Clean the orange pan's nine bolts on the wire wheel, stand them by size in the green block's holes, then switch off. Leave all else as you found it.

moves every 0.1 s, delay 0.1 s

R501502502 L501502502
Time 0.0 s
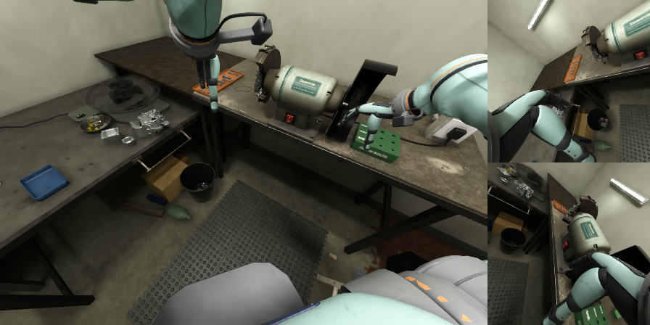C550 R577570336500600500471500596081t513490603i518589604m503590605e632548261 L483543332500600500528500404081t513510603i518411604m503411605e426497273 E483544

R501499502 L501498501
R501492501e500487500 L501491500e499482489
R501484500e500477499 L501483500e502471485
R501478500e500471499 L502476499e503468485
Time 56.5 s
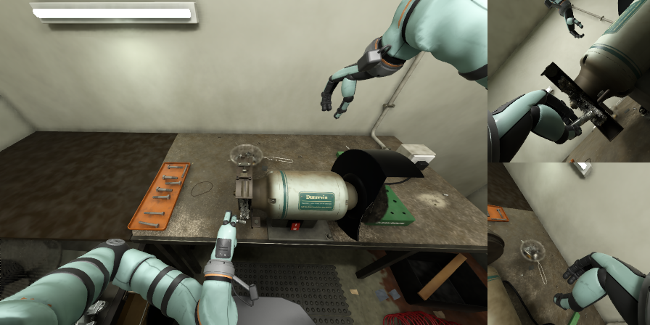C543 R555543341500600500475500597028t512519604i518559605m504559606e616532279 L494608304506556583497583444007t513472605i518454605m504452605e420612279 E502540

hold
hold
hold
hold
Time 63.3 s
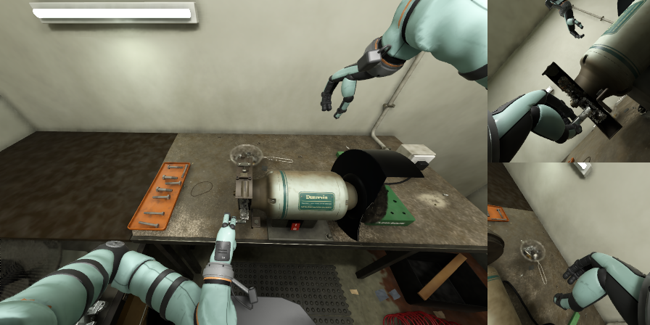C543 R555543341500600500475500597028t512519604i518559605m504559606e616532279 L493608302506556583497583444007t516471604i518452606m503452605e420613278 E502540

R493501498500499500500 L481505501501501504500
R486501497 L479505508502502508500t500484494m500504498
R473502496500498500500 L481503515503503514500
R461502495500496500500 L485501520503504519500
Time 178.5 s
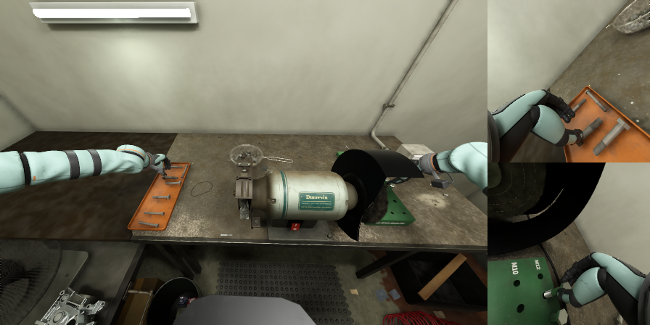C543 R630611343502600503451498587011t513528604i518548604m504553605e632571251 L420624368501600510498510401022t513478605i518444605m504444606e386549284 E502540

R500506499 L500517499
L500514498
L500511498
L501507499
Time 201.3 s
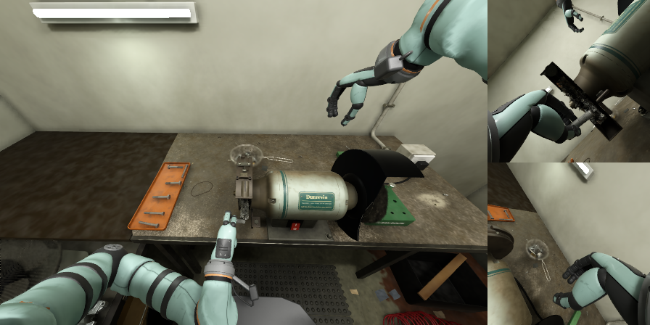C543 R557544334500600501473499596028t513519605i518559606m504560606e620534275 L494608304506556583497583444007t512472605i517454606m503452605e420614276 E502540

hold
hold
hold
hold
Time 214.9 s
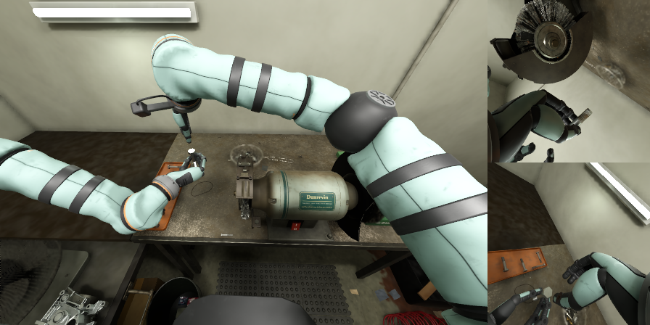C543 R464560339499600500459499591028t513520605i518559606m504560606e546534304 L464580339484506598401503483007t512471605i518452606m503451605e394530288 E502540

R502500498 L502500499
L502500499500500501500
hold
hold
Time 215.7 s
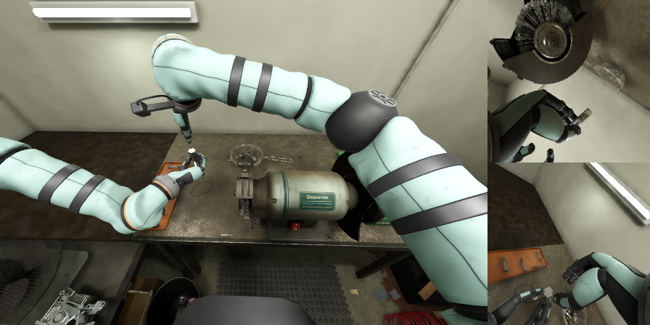C543 R464559339499600500459499591028t513520605i518559606m504560606e547534304 L465580339484506598401503483007t512471605i518452606m503451605e394530288 E502540

hold
hold
hold
hold
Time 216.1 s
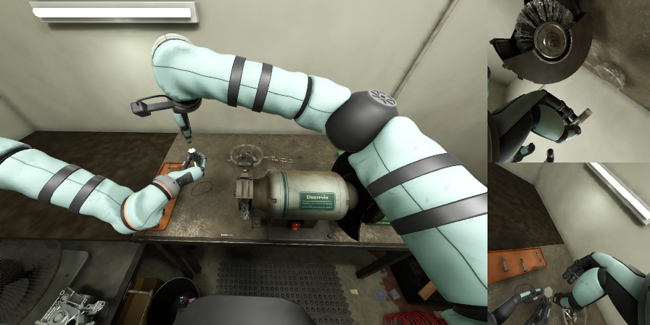C543 R464559339499600500459499591028t513520605i518559606m504560606e547534304 L465580339484506598401503483007t512471605i518452606m503451605e394530288 E502540

hold
hold
hold
hold
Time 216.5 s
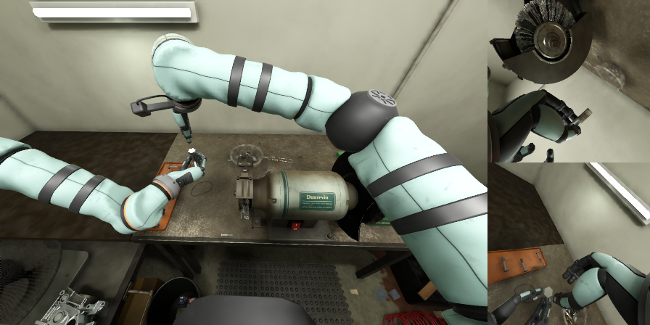C543 R464559339499600500459499591028t513520605i518559606m504560606e547534304 L465580339484506598401503483007t512471605i518452606m503451605e394530288 E502540

hold
hold
hold
hold
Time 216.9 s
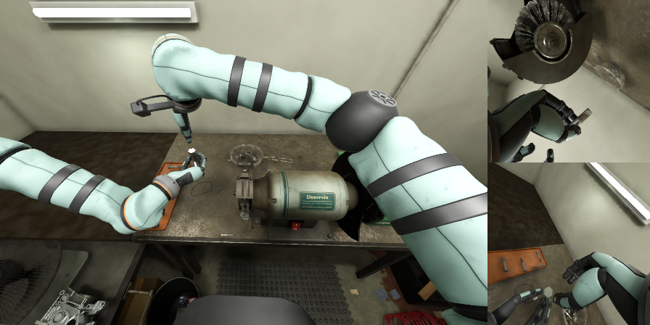C543 R464559339499600500459499591028t513520605i518559606m504560606e547534304 L465580339484506598401503483007t512471605i518452606m503451605e394530288 E502540

hold
Lm500507497
hold
hold
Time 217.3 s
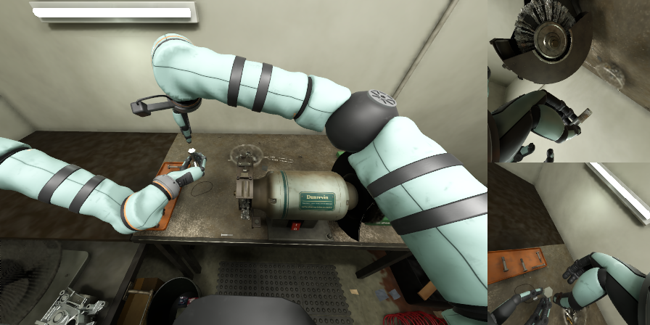C543 R464559339499600500459499591028t513520605i518559606m504560606e547534304 L465580339484506598401503483007t512471605i518452606m503451605e394530288 E502540

hold
hold
hold
hold
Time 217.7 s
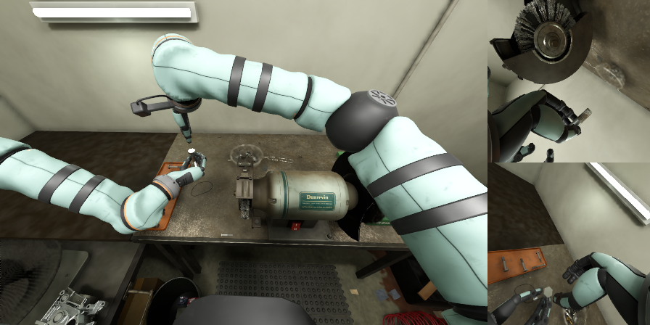C543 R464559339499600500459499591028t513520605i518559606m504560606e547534304 L465580339484506598401503483007t512471605i518452606m503452605e394530288 E502540

hold
R502504499
R501509499500500499500
R500516500
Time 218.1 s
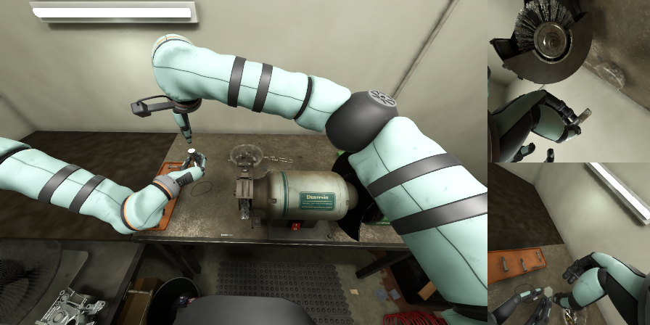C543 R464560339499600500459499591028t513520605i518559606m504560606e547534304 L465580339484506598401503483007t512471605i518452606m503452605e394530288 E502540

R500520500
R500521500
R500519500499500500500
R501515500
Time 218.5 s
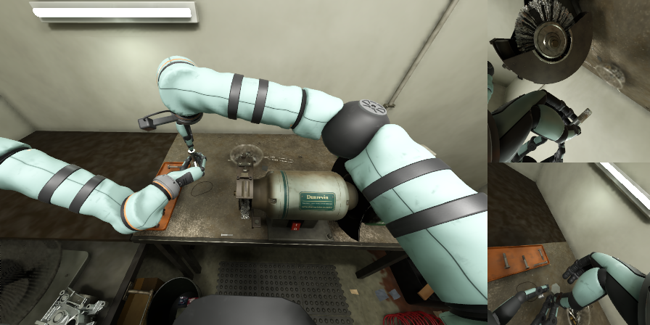C543 R464568339500600500459500591028t513520605i518559606m504560606e547538304 L465580339484507598401503483007t512471605i518452606m503452605e394530288 E502540

R502512499
R502508499
R501505499
hold
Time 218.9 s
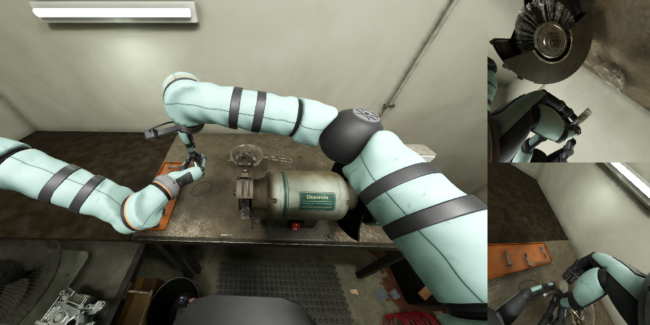C543 R464573340501600499459501591028t513520605i518559606m504560606e547541305 L465580339484506598401503483007t512471605i518452606m503452605e394530288 E502540

hold
hold
hold
Rt500503500i500498500m500498500 Lt500483494
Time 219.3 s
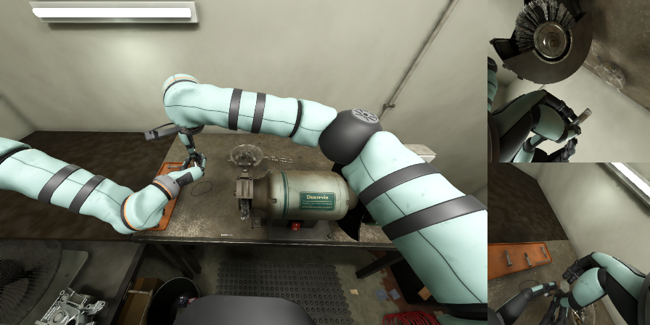C543 R464573340501600499459501591028t513520605i518559606m504560606e547542305 L465580339484506598401503483007t512471605i518452606m503452605e394530288 E502540

Rt500507500i500494500m500494500
hold
Rt500506500i500494500m500494500
Rt500506500i500494500m500494500
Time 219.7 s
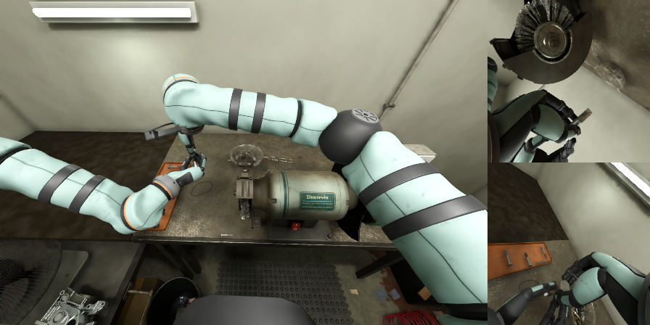C543 R464573340501600499459501591019t513524605i518555606m504556606e547542305 L465580339484506598401503483007t512471605i518453606m503452605e394530288 E502540

Rt500501499i500499499m500494499
Rt500506498i499496499m500498499
Rt500512496i499493497m500498498
Rt501516495i499491497m500497498
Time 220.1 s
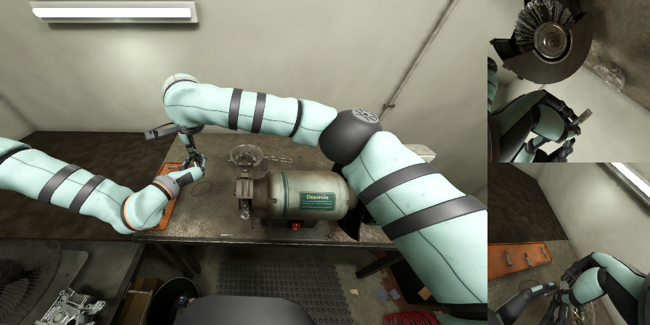C543 R464573340501600499459501591016t513525605i518553606m504552606e547542305 L465580338484506598401503483007t512471605i518453606m503452605e394530288 E502540

Rt501514496
hold
hold
Rm500495498
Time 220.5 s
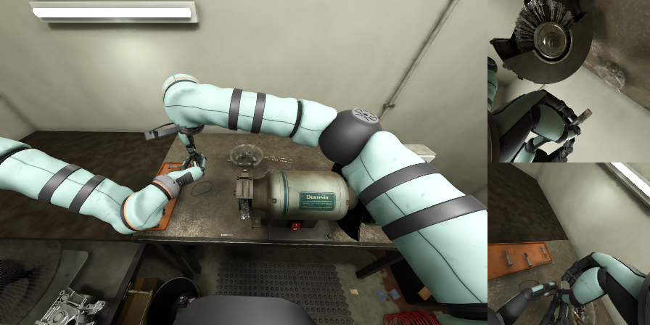C543 R464573340501600499459501591014t513526605i518553605m504553606e547542305 L465580339484506598401503483007t512471605i518453606m503452605e394530288 E502540

hold
Rt501514495
Ri499491497
hold
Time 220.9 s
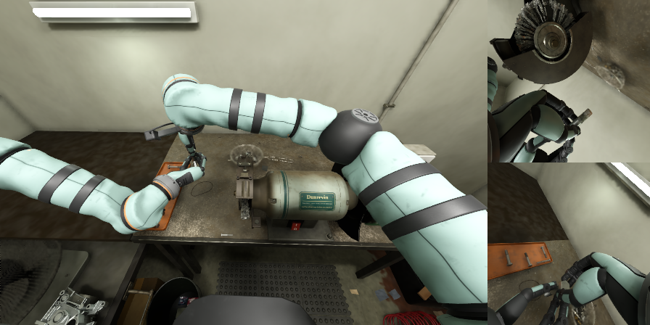C543 R464573340501600499459501591014t513526605i518553605m503553605e547542305 L465580339484506598401503483007t512471605i518453606m503451605e394530288 E502540

hold
hold
hold
hold
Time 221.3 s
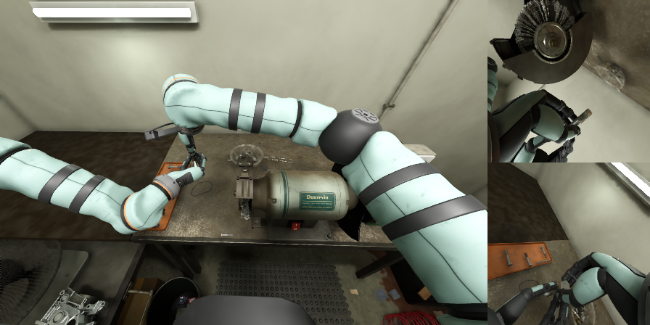C543 R464573340501600499459501591014t513527604i517553605m503553605e547542305 L465580339484506598401503483007t512471605i518453606m503451605e394530288 E502540

hold
hold
hold
hold
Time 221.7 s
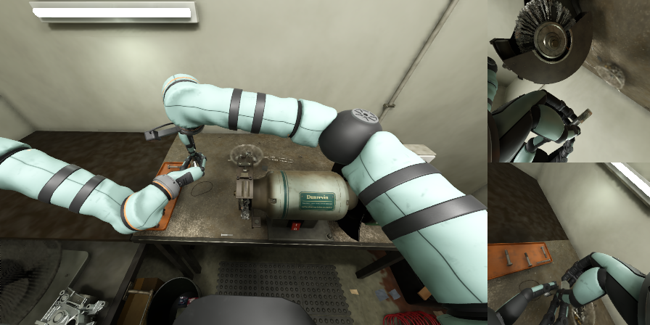C543 R464573340500600499459501591014t513527604i517553605m503553605e547542305 L465580339484506598401503483007t512471605i518453606m503451606e394530288 E502540

hold
hold
hold
Li498512495m501508496
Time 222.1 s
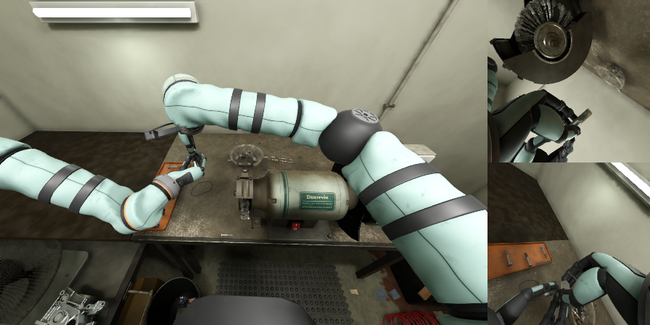C543 R464573340500600499459501591014t513527604i517553605m503553605e547542305 L465580339484506598401503483007t512471605i518453606m503451606e394530288 E502540

hold
hold
hold
hold
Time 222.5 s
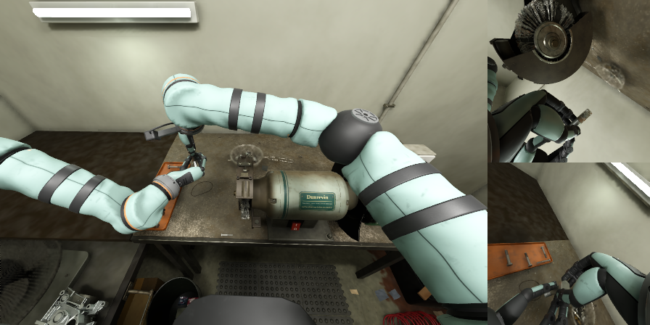C543 R464573340500600499459501591014t513527604i517553605m503553605e547542305 L465580339484507598401503483007t511471605i517453606m503452605e394530288 E502540

hold
hold
hold
hold
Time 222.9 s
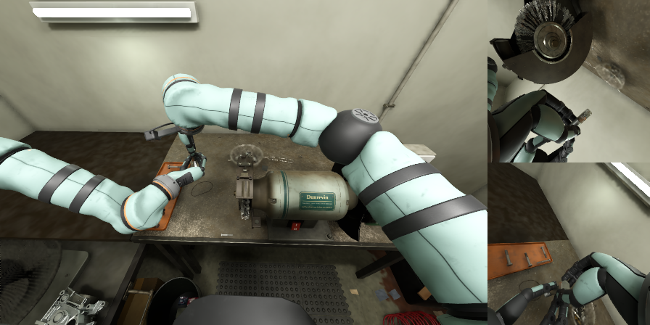C543 R464573340500600499459501591014t513527604i517553605m503553605e547542305 L465580339484507598401503483007t511471605i516453606m503452605e394530288 E502540

hold
hold
hold
hold
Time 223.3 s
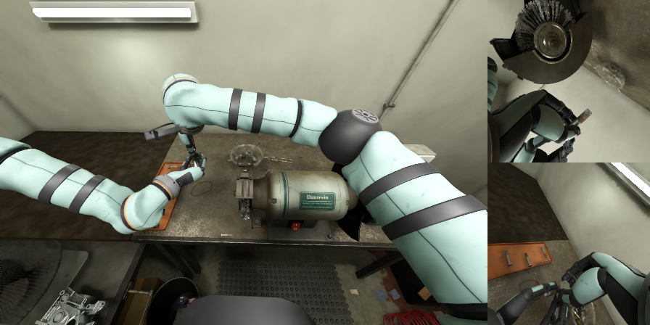C543 R464573340501600499459501591014t513527604i517553605m503553605e547542305 L465580339484507598401503483007t511471605i516453606m503452605e394530288 E502540

Lt501484494m501507496
Lt501492498i500506498m501503498
Lt500501500i500499500m499500500
Lm499499500
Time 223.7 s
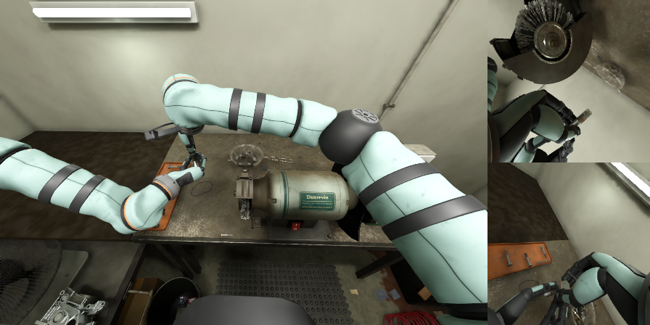C543 R464573340501600499459501591014t513527604i517553605m503553605e547542305 L465580339484507598401503483007t511471605i516452606m503451605e394530288 E502540

Lt500501500i500498500m500498500
Lt500502500i500498500m500498500
Lt500503500i500497500m500497500
Lt501508500i500491500m500493500
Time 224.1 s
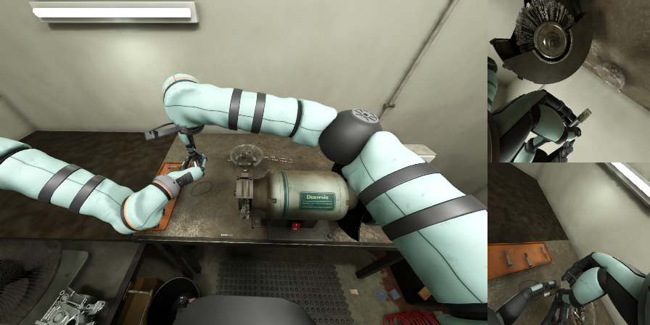C543 R464573340501600499459501591014t513527604i517553605m503553605e547542305 L465580339484506598401503483011t511473605i516450606m503449605e394530288 E502540

Lt501505500i501493500
hold
hold
Lt501500500
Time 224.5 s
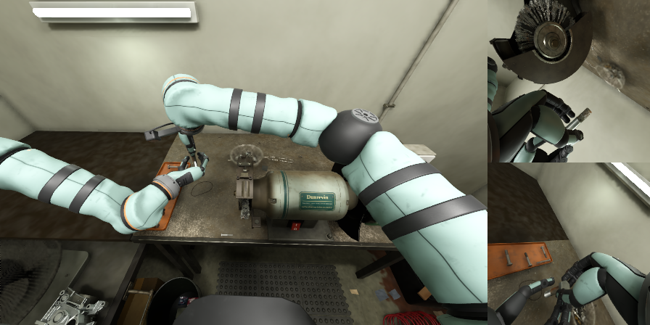C543 R464573340501600499459501591014t513527604i517553605m503553605e547542305 L465580339484506598401503483024t512479605i517443606m503443605e394530288 E502540

hold
hold
hold
L502504501
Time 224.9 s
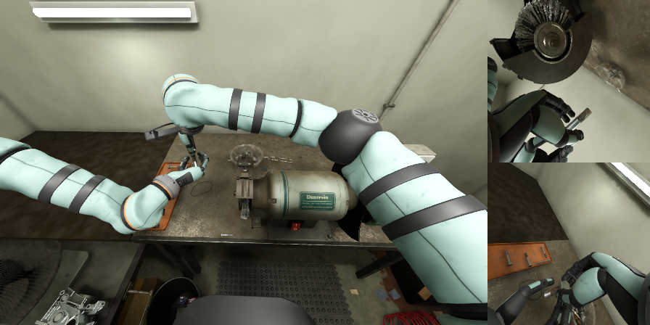C543 R464573340501600499459501591014t513527604i517553605m503553605e547542305 L465580339484506598401503483025t513479605i517442606m503442605e394530288 E502540

L504509504
R502498499 L505512504500500499500
R502494499 L504513500500499499500
R502486499 L501514497499496496500
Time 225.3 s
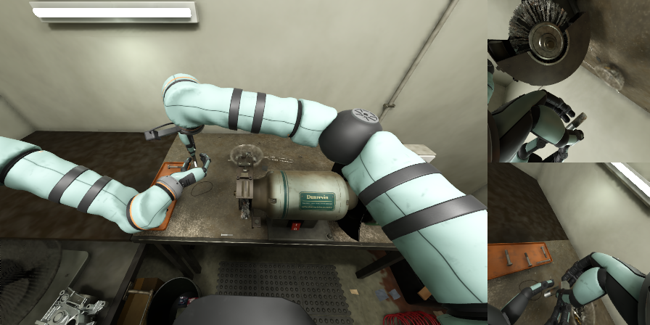C543 R464573340501600499459501591014t513527604i517553605m503553605e547541305 L466583340484507598401503483025t513479605i517442606m503442605e395533290 E502540

R502478498 L498514497498492493500
R507472497 L493512499496489489500
R515466497 L489510500495486486500e496514499
R524463495500498500500t500513496i500490497 L486508500495484484500e496512498
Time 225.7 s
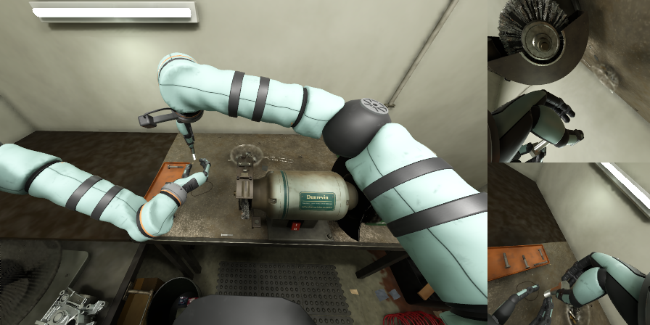C543 R465564339501600499459501591014t513527604i517553605m503553605e547536304 L464589340474513596405513472025t513479605i517442606m503442605e396541293 E502540

R533462494e526478497 L485507500495483483500
R541466495500498500500e532482497 L485506500494483483500
R547473497500499500500e537485496 L484507500494483483500
R553482501500501500500 L484506501495483483500
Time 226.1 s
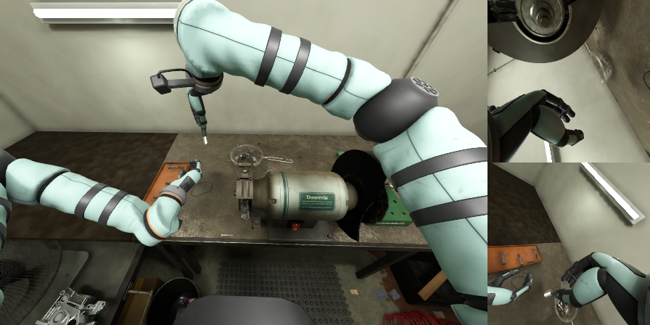C543 R478548338500600500457500590014t512526604i518553605m503553605e559529304 L456593340456530585421532448025t513479605i517442606m503442605e394550292 E502540

R557490505500502500500 L484506501495483483500
R560496507500503499500 L484507501494483484500
R561499508499504499500 L483507502494483484500
R561500509499504499500 L483507503495483483500e493501494
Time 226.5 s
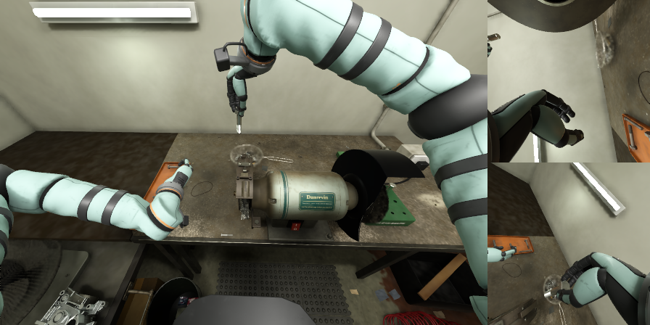C543 R502542340500600501459499591014t512526604i518553605m503553605e579528301 L448596340447550568447543427025t513479605i517442606m503442605e391556289 E502540

R561500509500503500500e539506485 L482507503495483483500e494499494
R561501509500503500500e537507483 L482508502494484483500e493495493
R562501509500504499500e534505481 L483508502493486483500e491491491
R561500508500504499500e531504480 L482510503490490483500
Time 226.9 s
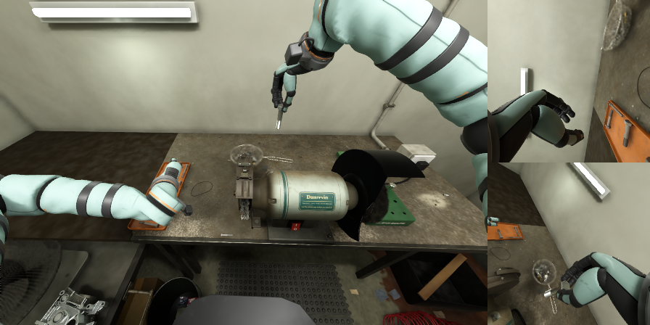C543 R528542344499600500464499593014t512526604i518553605m503553605e598532294 L440600341447569549480546414025t513479605i517442606m503442605e388558287 E502540

R560500507499503499500t502514496 L482512502488495483500
R544500505 L488509500491498487500
R520501501500501500500
L499501499499500499500
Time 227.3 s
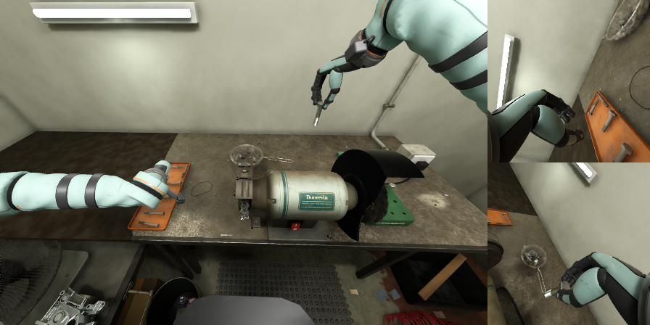C543 R552541347500600500467500595014t512526604i518552605m503553605e611536286 L433604342462586533498535406025t513479605i517442606m503442605e382554280 E502540

hold
R500501499
hold
hold
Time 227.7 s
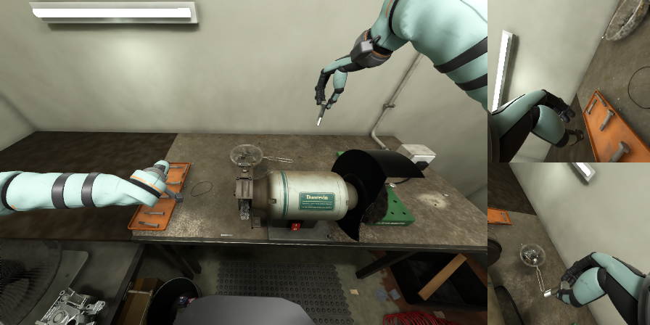C543 R553541348500600500468500595014t512526604i518553605m503553605e611536285 L433604342463587532499534406025t513479605i517442606m503442605e382553280 E502540

hold
R500501499
hold
hold
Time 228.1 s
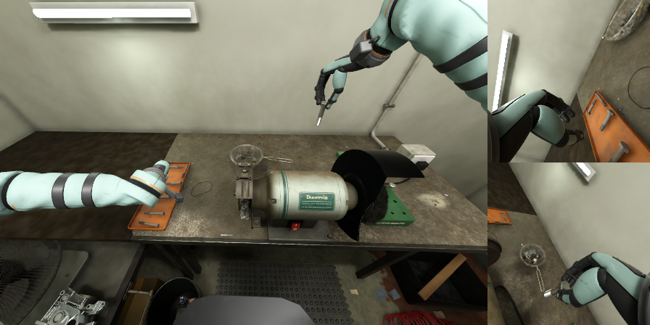C543 R553541348500600500468500595014t512526604i518553605m503553605e611536285 L433604342463587532499534406025t513479605i517442606m503442605e382553280 E502540

hold
hold
R506501499t503514496 L500502500499500499500
R527501500 L493507500493502492500
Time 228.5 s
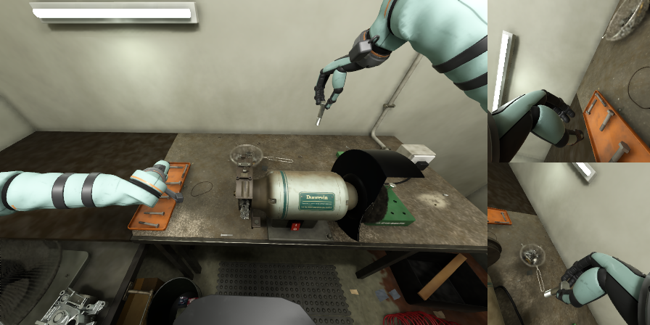C543 R552541348500600500468500595014t512526604i518553605m503553605e611536286 L433604342463587532499534406025t513479605i517442606m503442605e382553280 E502540

R549501502500499500500 L486513500487503485500
R560501501500497500500 L483515500485503482500
R561502499500496500500 L483515501485503481500
R561502499500496500500 L484516502486504483500
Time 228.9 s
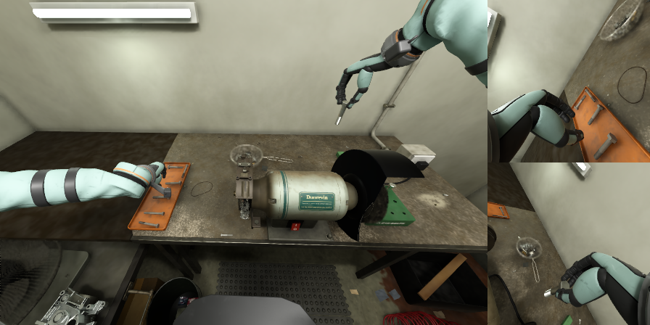C543 R570542349500600500466500594014t513527605i518553605m503553605e618538278 L428610342480597517500518402025t513479605i517442606m503442605e377549272 E502540

R561502499500496499500t500512496m500494497 L486517502488503485500
R561503499500496499500e507502490 L490517501491502488500
R559504499500496500500 L494516500494501492500
R553510498500496499500 L497512499
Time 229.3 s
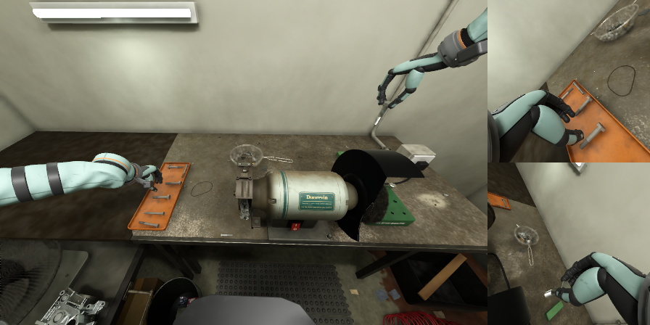C543 R597542349500600500460500592011t514528604i518550605m503553605e625541270 L422617342503600499498499400025t513479605i517442606m503442605e375547267 E502540

R545518496501497499500 L500508499
R534532493501497499500
R523544492501497498500
R514553491502497498500t499510497i500494498m501495498
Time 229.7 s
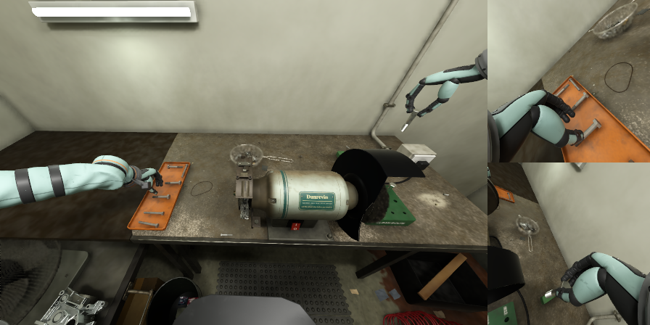C543 R616550347500600501455499589011t514528604i518550605m503552605e628545265 L422620342506600497498497400025t513479605i517442606m503442605e375548267 E502540

R508557491502498498500t498508498i500495499m501496499
R505558492501499499500
R502558494501499500500t499510497i499495498m501495498
R500556495500499500500t500509497i499496498
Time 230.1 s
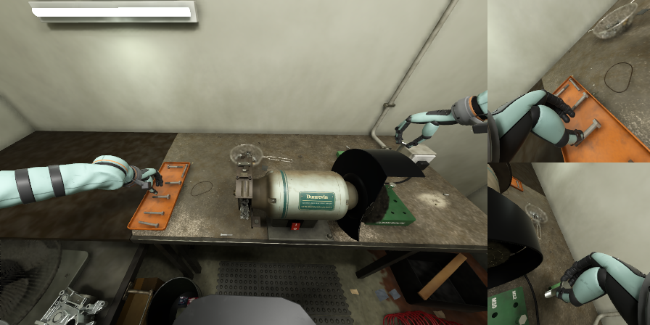C543 R621574344503600503452499588012t513527605i518550605m503553605e633555255 L422620342506600497498497400025t513479605i517442606m503442605e375548268 E502540

R499551496
R499544498t500511497i500495499
R499538499t500509497i500496499
R500531498
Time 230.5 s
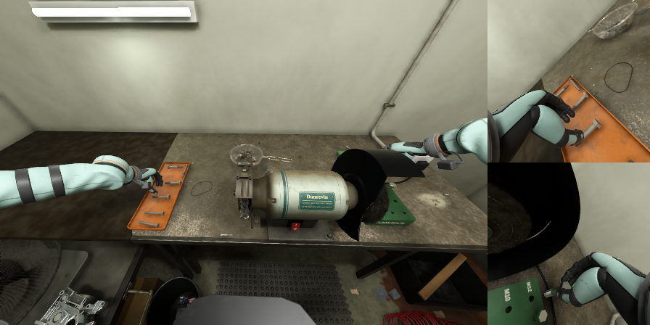C543 R621596343503600503451499587012t513527605i518550605m504553605e633565251 L422620342506600497498497400025t513479605i517442606m503442605e375548268 E502540

R500523498e498511499
R500516499e498507500
R501510499
R501505499
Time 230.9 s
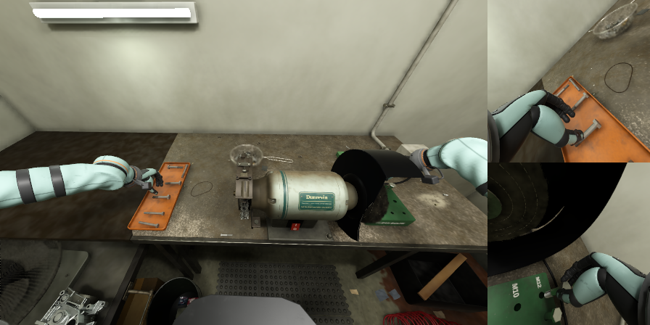C543 R620607343503600503451499587012t513527604i518550605m504553605e632571250 L422620342506600497498497400025t513479605i517442606m503442605e375549268 E502540

hold
hold
hold
hold
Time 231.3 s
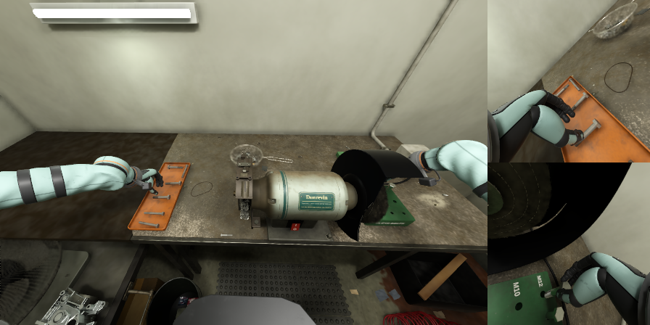C543 R621608343503600503451499587012t513527604i518550605m504553605e632572251 L422620342506600497498497400025t513479605i517442606m503442605e375549268 E502540

L500501499
hold
hold
hold
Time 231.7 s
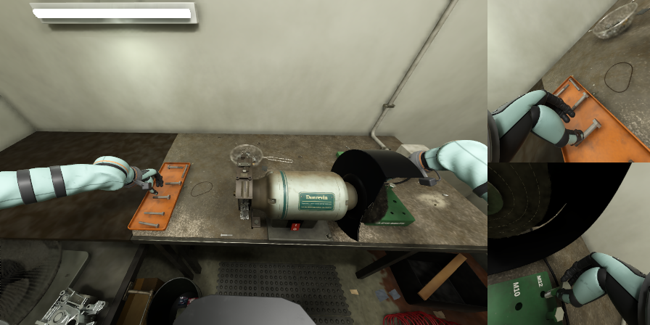C543 R621608343503600503451499587012t513527604i518550605m504553605e632572251 L421621342506600497498497400025t513479605i517442606m503442605e375549268 E502540

hold
hold
hold
hold
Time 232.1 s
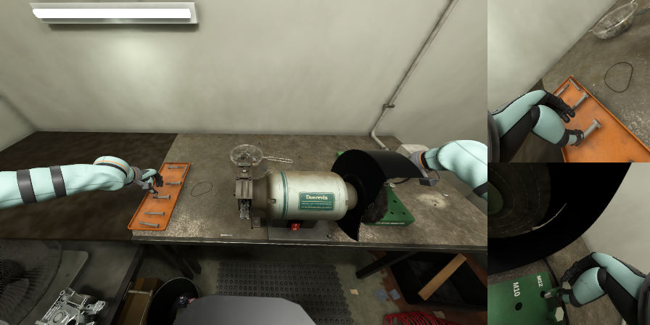C543 R621608343503600503451499587012t513527604i518550605m504553605e632572251 L421621342506600497498497400025t513479605i517442606m503442605e375549268 E502540

hold
hold
hold
hold
